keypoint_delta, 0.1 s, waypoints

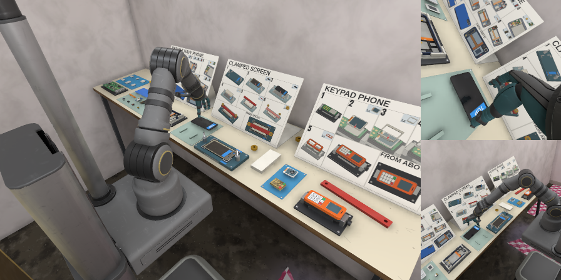R -87 586 1035, -2 100 -2, 40 2 92, 77, tips 13 -6 105, 20 82 107, 5 85 105. Base. Camera 680, -5 59 81, 100 9 0

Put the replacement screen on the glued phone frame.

R491517522475501517533497491t500500501i500504499m500500500 B500500500
